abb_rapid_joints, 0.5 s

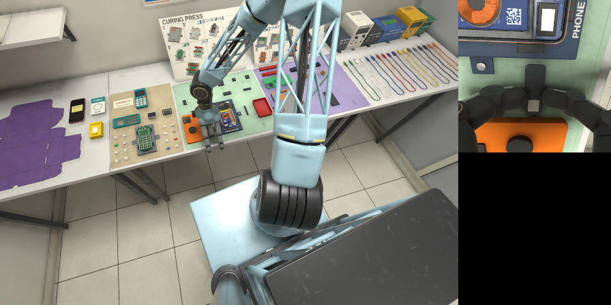R joints 32 47 44 128 -63 35 -111, 542 48 6, -5 0 -100, -99 13 5, 17, tips 0 -21 158, 30 110 168, 0 19 161, -30 110 168. Torso joints 502. Base. Camera -1 178 831, 42 -18 -89, -39 -92 0
MoveAbsJ [31.9,47.0,44.2,127.9,-62.5,34.9,-111.4], vmax, fine, tool0;
g_MoveTo 16.7;
Set_thumb [0.0,-21.4,157.7];
Set_index [30.3,110.4,167.5];
Set_middle [0.0,18.6,160.6];
Set_ring [-30.3,110.2,168.1];
Set_torso [501.5];
Set_base [0.0,0.0,0.0];

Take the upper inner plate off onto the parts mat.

MoveAbsJ [36.2,42.7,43.2,126.9,-54.4,31.1,-99.8], vmax, fine, tool0;
g_MoveTo 27.9;
Set_thumb [0.0,-26.3,157.8];
Set_index [30.3,123.2,158.4];
Set_middle [0.0,24.0,160.5];
Set_ring [-30.3,122.6,158.8];
Set_base [-0.2,0.0,0.0];
